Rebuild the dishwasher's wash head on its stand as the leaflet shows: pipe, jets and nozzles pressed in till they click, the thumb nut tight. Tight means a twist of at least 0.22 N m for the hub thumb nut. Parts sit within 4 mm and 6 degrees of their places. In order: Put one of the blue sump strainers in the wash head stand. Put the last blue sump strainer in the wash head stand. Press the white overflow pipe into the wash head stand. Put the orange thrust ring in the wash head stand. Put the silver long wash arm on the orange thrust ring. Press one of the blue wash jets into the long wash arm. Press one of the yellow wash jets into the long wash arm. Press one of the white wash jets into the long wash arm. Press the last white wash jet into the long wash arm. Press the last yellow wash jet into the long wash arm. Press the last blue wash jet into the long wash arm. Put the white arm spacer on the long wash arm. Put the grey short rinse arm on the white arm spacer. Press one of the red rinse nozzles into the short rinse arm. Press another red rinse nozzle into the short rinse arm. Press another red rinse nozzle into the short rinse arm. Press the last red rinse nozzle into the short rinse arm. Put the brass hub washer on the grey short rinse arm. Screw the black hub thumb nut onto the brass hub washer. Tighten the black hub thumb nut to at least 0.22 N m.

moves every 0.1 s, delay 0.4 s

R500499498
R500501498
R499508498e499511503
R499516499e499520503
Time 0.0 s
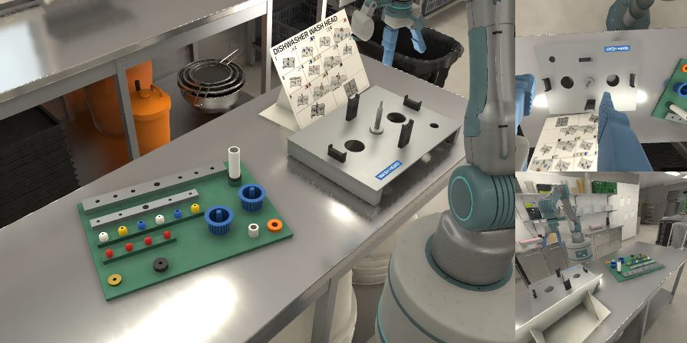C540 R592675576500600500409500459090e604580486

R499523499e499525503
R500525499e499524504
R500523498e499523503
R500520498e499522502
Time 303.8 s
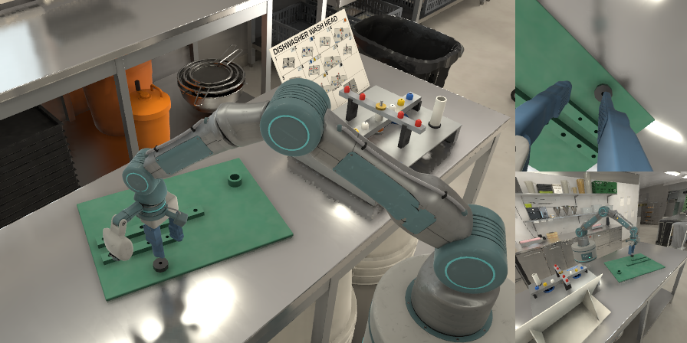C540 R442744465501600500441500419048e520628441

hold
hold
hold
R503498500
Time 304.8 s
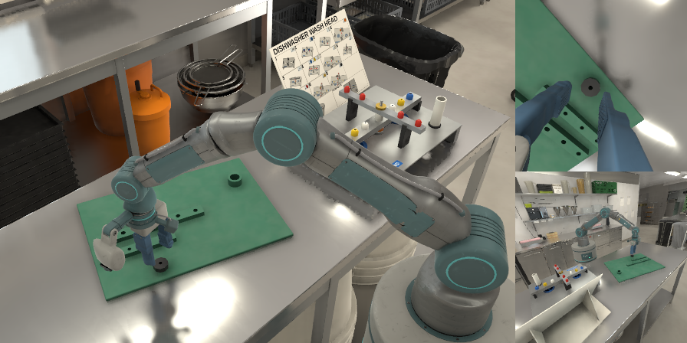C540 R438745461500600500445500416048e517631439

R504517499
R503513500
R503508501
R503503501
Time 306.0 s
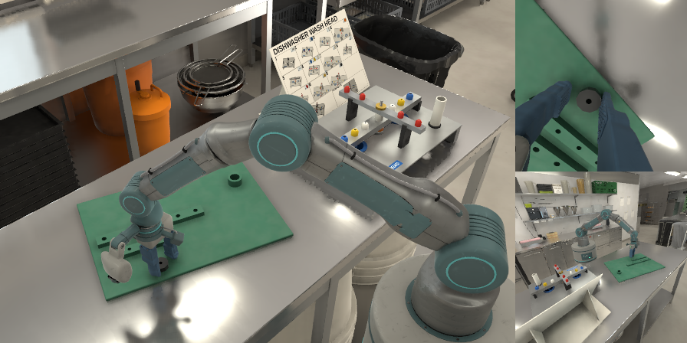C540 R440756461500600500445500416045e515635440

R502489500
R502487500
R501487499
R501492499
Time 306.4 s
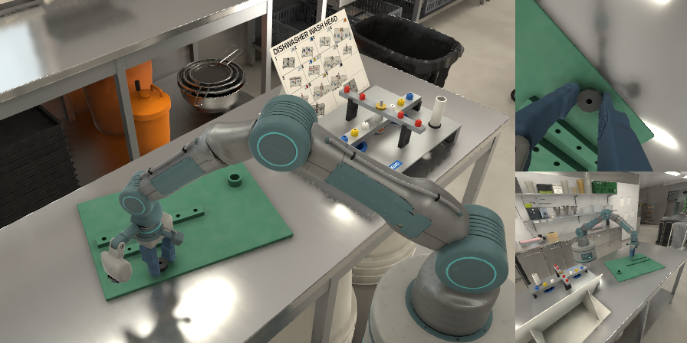C540 R440755461500600500445500416036e515635440

hold
hold
R510496507500497500500
R520493514500494500500
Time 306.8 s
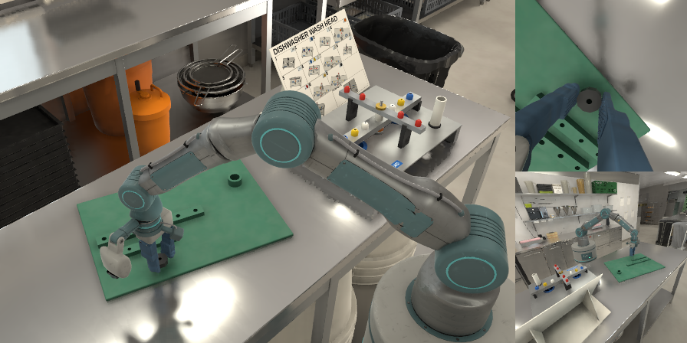C540 R440751461500600500445500416036e516633439

R531490523500491501500
R538488528500489500500
R542487531500487500500
R543486532500486499500
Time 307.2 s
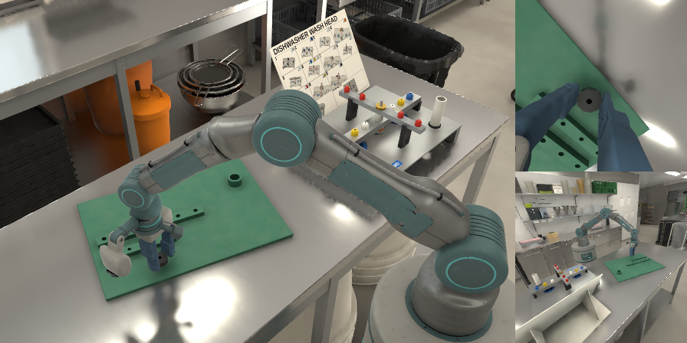C540 R441751462500600500447500415036e517632440

R544486533500486499500
R543486533501486499500
R543486533501487499500
R544485532500487499500
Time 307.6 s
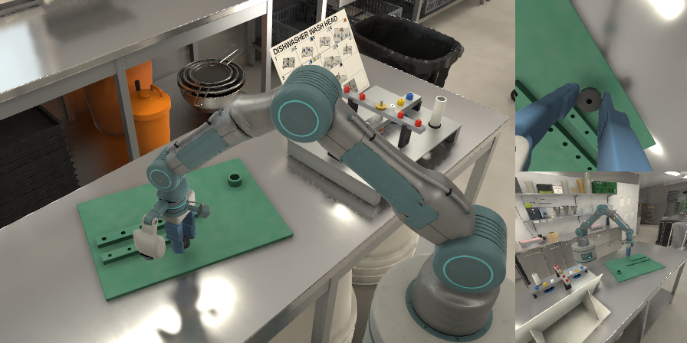C540 R456746474499600500461499408036e526622446

R544485533500486500500
R544486533500486500500
R543486532500487499500
R543486532501487499500
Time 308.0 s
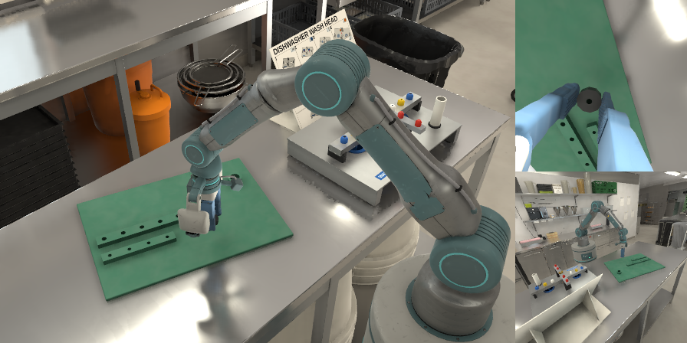C540 R472742486499600500478500402036e537614452

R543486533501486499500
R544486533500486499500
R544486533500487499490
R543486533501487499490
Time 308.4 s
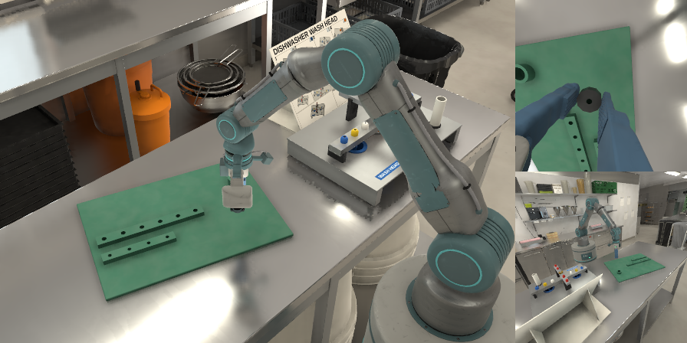C540 R493736502499600499501499400036e548607458

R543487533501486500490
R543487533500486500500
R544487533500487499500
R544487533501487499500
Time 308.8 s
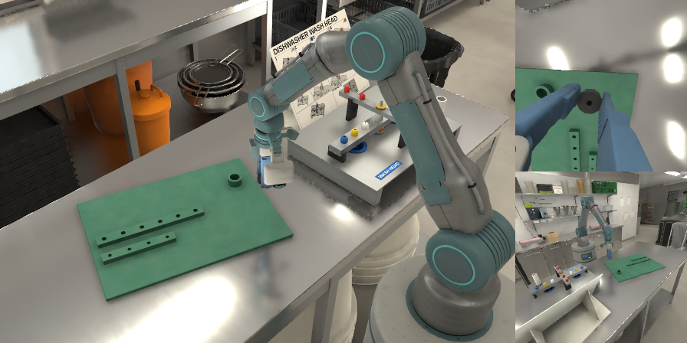C540 R511730516499600499522499402034e559603462

R543487533501486499500
R543487532501486499500
R542487533501486500500
R543488532500487500500
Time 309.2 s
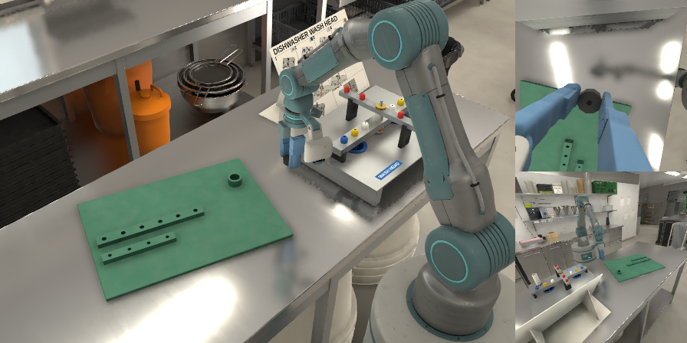C540 R529725530499600499541499409034e569602467

R543488533500487499500
R543488533501486499500
R543488533501486500500
R543489532501487500500
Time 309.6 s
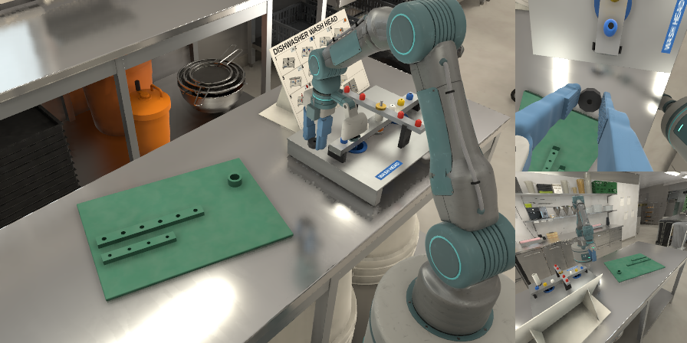C540 R548720544499600500559500420034e578602472

R543490532501487499500
R542490533501486499500
R542491532500486500500
R541493531500487500500
